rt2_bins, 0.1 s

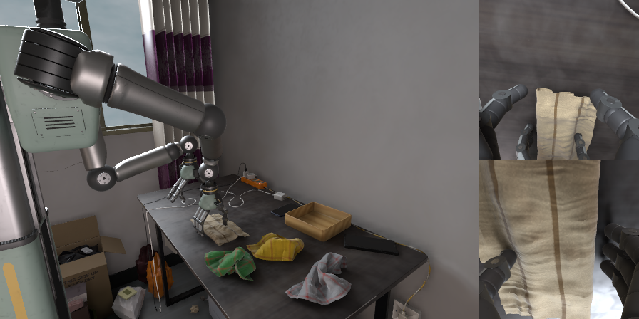R 468 46 749, 0 0 -100, -99 -16 0, 96, tips 0 -58 145, 23 56 146, 0 57 147, -23 56 147. L 443 215 830, -1 0 -100, 99 15 -1, 69, tips 0 44 145, 23 -102 129, 0 -43 147, -23 -103 129. Base. Camera 146 -873 1255, 43 87 -23, 89 -45 -4

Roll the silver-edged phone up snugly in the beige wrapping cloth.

0 128 128 127 128 128 128 60 128 128 128 128 128 128 128 128 128 128 128 128 128 128 128 128 128 128 115 128 128 128 128 128 128 128 128 128 128 128 128 128 128 128
